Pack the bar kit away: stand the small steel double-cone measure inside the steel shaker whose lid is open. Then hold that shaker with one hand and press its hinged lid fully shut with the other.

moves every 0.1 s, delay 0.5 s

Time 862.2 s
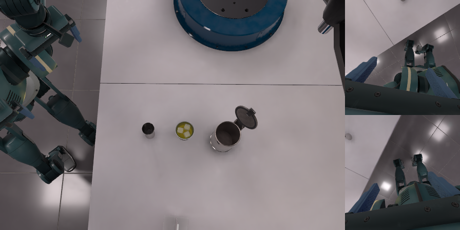C574 R395684292500600500428500431110e331643253 L426672341499600500428500430110e410647408

hold
L504502498500499499500e505502500
L511506495499498498500e513505499
L522512490498495496500e524509497
L532517485497493493500e526509495
L539521481496491491500
L543523480496490491500
L545524479496490490500
L545523479496490490500e517503489
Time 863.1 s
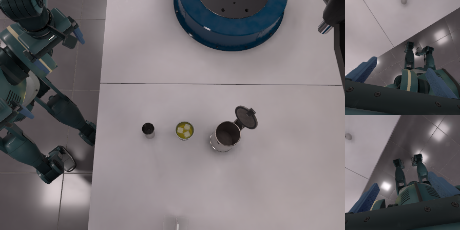C574 R395684292500600500428500431110e331643253 L431674339503600499431501428110e416649407

L546523479495490490500e520506488
L546524479495490490500e517504486
L546524479496490490500e519505484
L545523479496490489500e521506483
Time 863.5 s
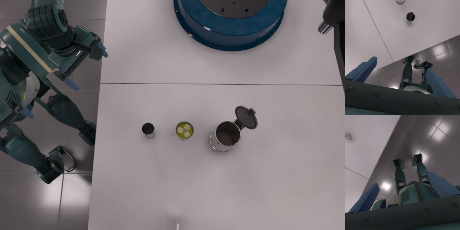C574 R395684292500600500428500431110e331643253 L449684331516599496442506419110e423650404

L545523479495490489500
L545523480495490490500e518506480
L545523480495490490500e520509477
L545523479495490490500e521512476
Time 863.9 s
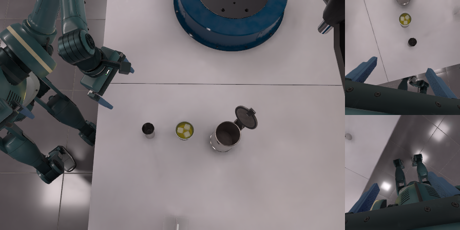C574 R395684292500600500428500431110e331643253 L468695322531595494456509411110e431652397

L546523480496490490500e520512474
L545522480496490490500e521515473
L545522480496490490500e521518472
L545522480495490490500e520521471
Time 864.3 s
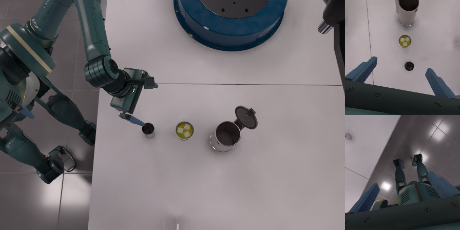C574 R395684292500600500428500431110e331643253 L488705313545589494471508405110e440655388

L544522480495490490500e516519469
L540521482496491490500e511514467
L532516485497493492500e507511471
L523511490498495494500e505509479
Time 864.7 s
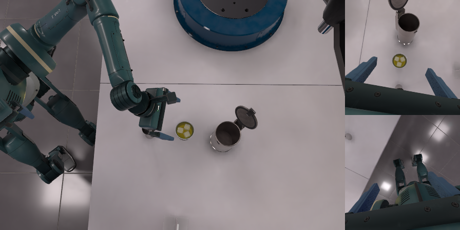C574 R395684292500600500428500431110e331643253 L507715305558581497487506401110e449662377

L513506494498497497500
hold
hold
hold
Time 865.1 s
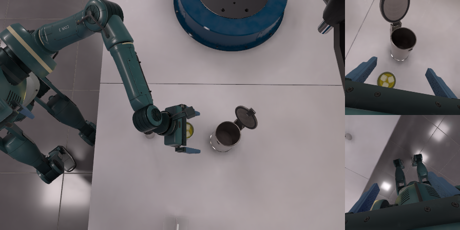C574 R395684292500600500428500431110e331643253 L524724298568573502501502400110e454668363

L502500500
L507502502
L514505504
L524510507
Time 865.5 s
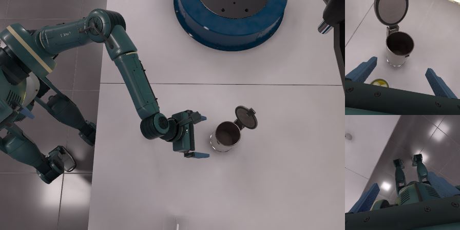C574 R395684292500600500428500431110e331643253 L527725296570571502504500400110e455670360

L532513508
L534514508
L531514507500501499500
L524516504
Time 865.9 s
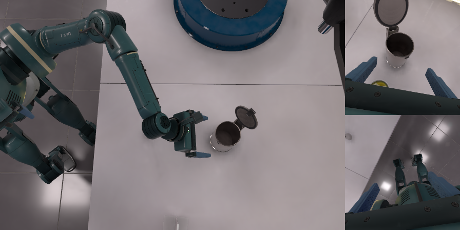C574 R395684292500600500428500431110e331643253 L530726297570571502503500400110e455671360

L518518501
L514517500
L511514500
L506507500
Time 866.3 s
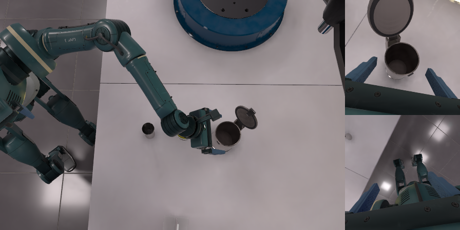C574 R395684292500600500428500431110e331643253 L543732301570571502503500400110e458678357

L501502500
hold
L500499500500500500460
L500500500500500500460
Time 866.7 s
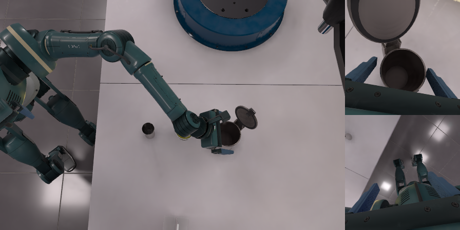C574 R395684292500600500428500431110e331643253 L550739301571571502503500400110e460684353

L500500500500500500460
L500500500500500500460
L500500501500500500460
L500500500500500500490
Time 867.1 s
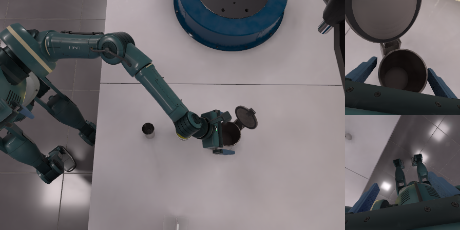C574 R395684292500600500428500431110e331643253 L550739301571571502503500400105e460684352

L500499500500500500490
L500496500500500500490
L500491500
L500487500
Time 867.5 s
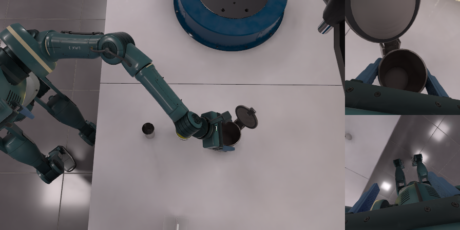C574 R395684292500600500428500431110e331643253 L550739301571571502502500400086e460684352

L499486500
L499490499
hold
hold
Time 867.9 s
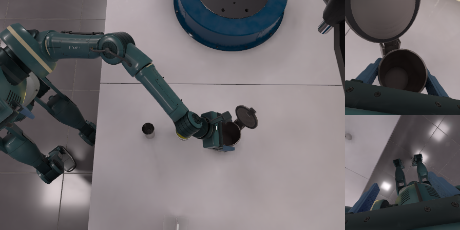C574 R395684292500600500428500431110e331643253 L550739301570571502503500400086e460684352

hold
hold
L499498500
L499497500
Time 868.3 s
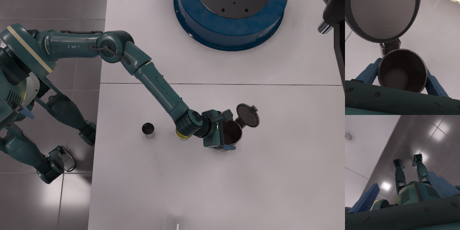C574 R395684292500600500428500431110e331643253 L550735301570571502503500400086e459683353

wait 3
L493498493500501499500
L485498486500503499500e499496502
L474498476500506499500
L466499470501508500500
L458499466501510500500
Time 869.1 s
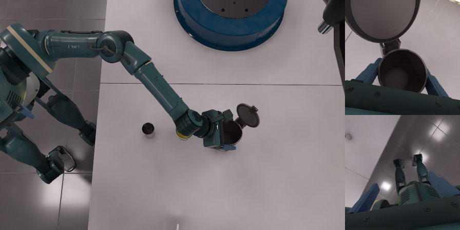C574 R395684292500600500428500431110e331643253 L550735301570571502503500400086e459682353

L454499467500510500500
L452500472500510500500e496489503
L448500476500511500500e500495509
L447499486500511500500e500495515
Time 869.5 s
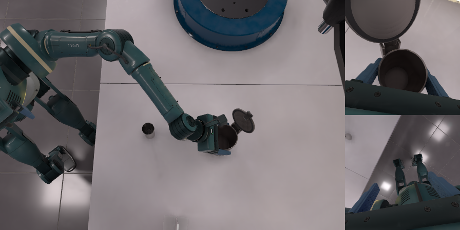C574 R395684292500600500428500431110e331643253 L545735295571571498498500400086e459681353

L446498494500510499500e497491517
L446499501500509499500
L449500504500509500500
L462503505501507500500
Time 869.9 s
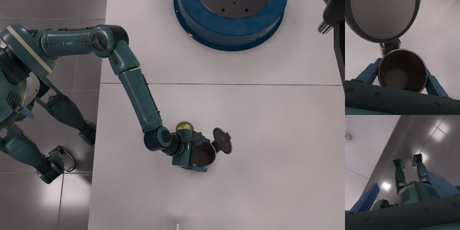C574 R395684292500600500428500431110e331643253 L523736280569571487481500402086e456674354

L475506504501504500500
L487510502500502500500
L495511501500501500500
L498507501
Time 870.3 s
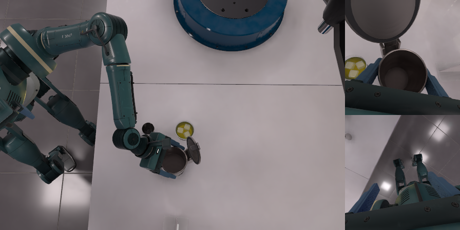C574 R395684292500600500428500431110e331643253 L500736277567570476467500406086e455670361

hold
hold
hold
L500503501500500501516
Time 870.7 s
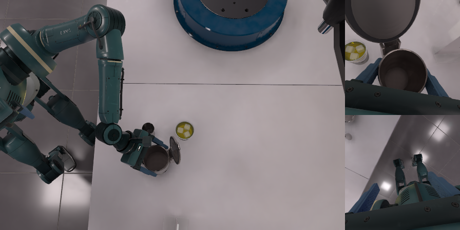C574 R395684292500600500428500431110e331643253 L490739278565571472461500408086e455670362

hold
hold
L501501500
hold
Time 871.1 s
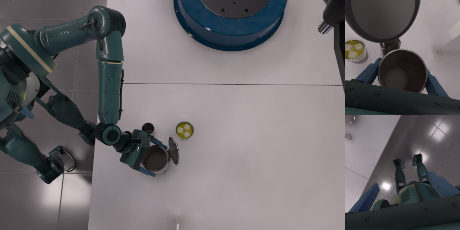C574 R395684292500600500428500431110e331643253 L490740278566570473461501408086e455670362

hold
L498496501
L494488502
L488478506500499501460
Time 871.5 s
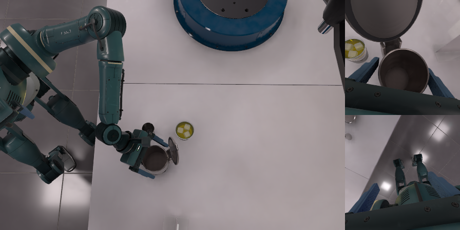C574 R395684292500600500428500431110e331643253 L490741279565571473461500408102e455670362

L483468512501498502460e497494518
L483470519502495506460e500500522
L487483526503491510460e500501520
L492497529503488513460
L495503530504487514460
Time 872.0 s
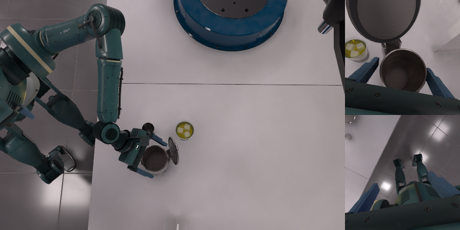C574 R395684292500600500428500431110e331643253 L489737279565571473461500408102e454669363

L496508531504487514460
L495512534503488513460
L496514533503490511460
L497513524502495506464
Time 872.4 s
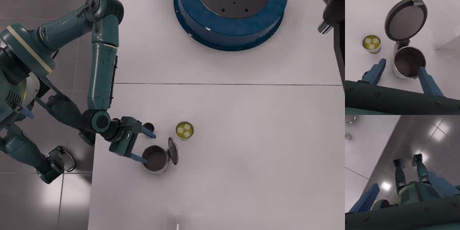C574 R395684292500600500428500431110e331643253 L482728290558580483473499404063e453668373

L498510514
hold
L500501501
hold
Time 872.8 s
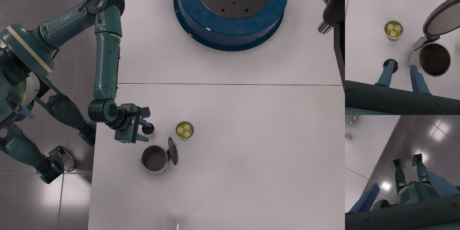C574 R395684292500600500428500431110e331643253 L480731302545589494488499401032e453669378

hold
hold
hold
L501501500
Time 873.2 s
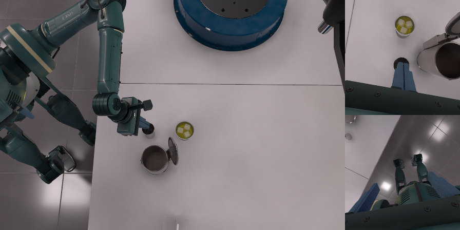C574 R395684292500600500428500431110e331643253 L479734307542591496491500400000e454672384

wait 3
R503503499499499498500 L501506500
R507506497499497495500 L502513499
R513511494498495492500 L502519499
R518515493497493489500 L502520499
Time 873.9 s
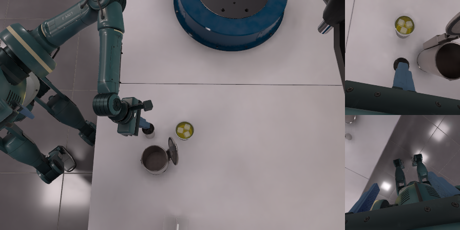C574 R395684292500600500428500431110e331643253 L479735307542591496491500400000e454672383

R520518492496492486500 L501518500
R522519491495491485500 L500514500
R522519491495491485500e495504490 L500508500
R523519491496491485500e495504491 L500503500500500500514
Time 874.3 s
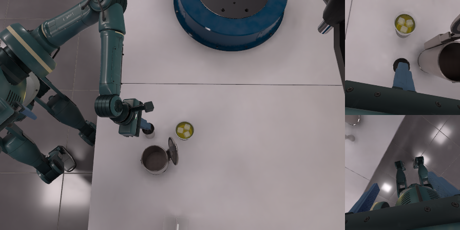C574 R397686291505600499430503429110e331643253 L480738307542591497491500400000e454673383

R522518492496491485500 L500501500
R522518491496491485500 L500501500
R520517492496491486500
R518515493496492488500
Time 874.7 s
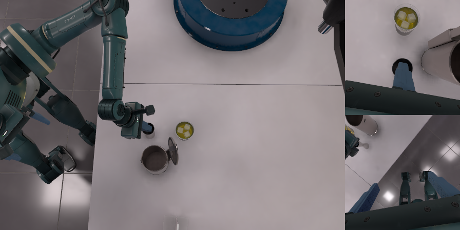C574 R406694287525597495441511420110e330645248 L480746307542591497491500400000e456674381

R514511496497494491500
R509507497498496494500 L501499500
R504503499 L500492500
R501501500500500499500 L500483500
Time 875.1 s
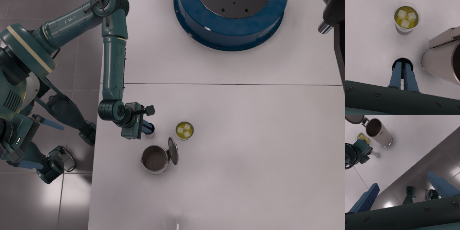C574 R415702284546588494455518412110e328647244 L480746307542591497491500400008e456675381

R500500500 L500479500
L500481500
L500489500
hold
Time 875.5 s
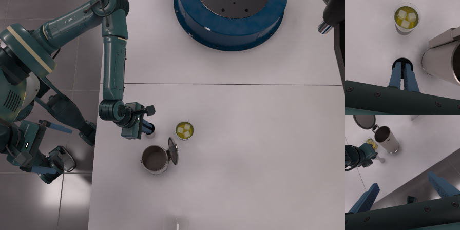C574 R420706282557582495465519408110e328650241 L480745307542591497491500400008e456674381

hold
L500500500
L500499500
R503502499500499498500 L500492500500501500500
